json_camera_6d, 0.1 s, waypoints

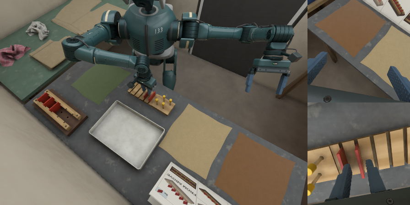R -39 -66 846, 5 49 87, -82 -48 32, 27. L 448 -50 613, -5 95 32, -99 -8 9, 110. Base. Camera 1576, -4 -49 -87
{"right": {"position": [-0.039, -0.066, 0.846], "rotation": [-0.574, 0.726, -0.379, -0.818, -0.481, 0.316], "gripper": 0.027}, "left": {"position": [0.448, -0.050, 0.613], "rotation": [-0.115, 0.310, -0.944, -0.992, -0.081, 0.094], "gripper": 0.110}, "base": [0.000, 0.000, 0.000]}

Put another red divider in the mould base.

{"right": {"position": [-0.040, -0.059, 0.860], "rotation": [-0.575, 0.726, -0.376, -0.817, -0.485, 0.312], "gripper": 0.027}, "left": {"position": [0.448, -0.050, 0.613], "rotation": [-0.115, 0.310, -0.944, -0.992, -0.081, 0.094], "gripper": 0.110}, "base": [0.000, 0.000, 0.000]}
